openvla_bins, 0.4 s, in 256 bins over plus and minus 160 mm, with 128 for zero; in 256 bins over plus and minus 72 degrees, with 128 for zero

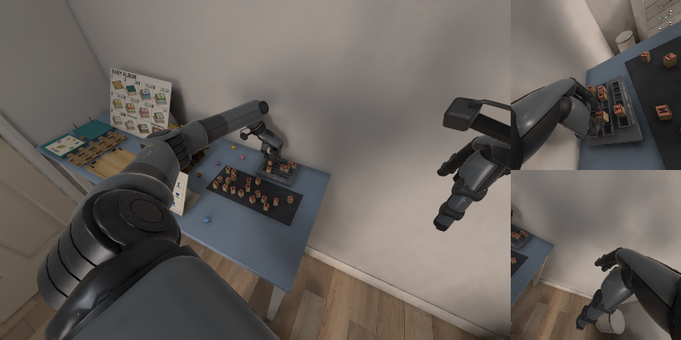R 294 37 298, 0 70 72, 65 -54 53, 96, tips 17 -13 122, 29 106 123, 6 107 125, -18 107 121. L 68 -49 837, 0 71 70, -99 -10 10, 3, tips 16 -33 123, 25 -59 124, 6 -45 63, -14 -42 56. Camera 621, 0 -70 -72

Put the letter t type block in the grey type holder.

128 128 128 128 128 128 255 128 128 128 128 128 128 128 128 128 128 128 128 128 134 135 128 128 128 0 128 129 128 128 128 128 128 128 128 128 128 128
